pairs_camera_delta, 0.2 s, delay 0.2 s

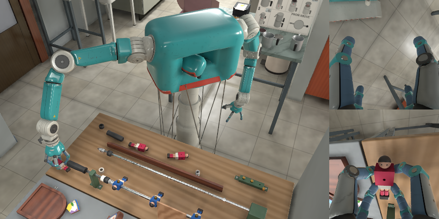R -496 256 1405, 5 84 54, 97 -16 17, 37, tips 0 -26 121, 29 0 122, 0 25 122, -23 0 121. L 457 24 2022, -11 45 89, -83 -53 17, 126, tips 0 73 123, 73 0 123, 0 -73 123, -73 0 123. Base. Camera 2032, -1 -71 -70

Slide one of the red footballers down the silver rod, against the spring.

R: position x=+21 y=-33 z=-1 rotation rx=+1.9 ry=-11.6 rz=-10.3 grip=-15 thumb thumb_x=+0 thumb_y=+24 thumb_z=-12 index index_x=-37 index_y=+2 index_z=-22 middle middle_x=+0 middle_y=-37 middle_z=-26 ring ring_x=+33 ring_y=+2 ring_z=-21 | L: position x=+0 y=+0 z=+0 | base forward=+0 left=+0 turn_left=+0.0
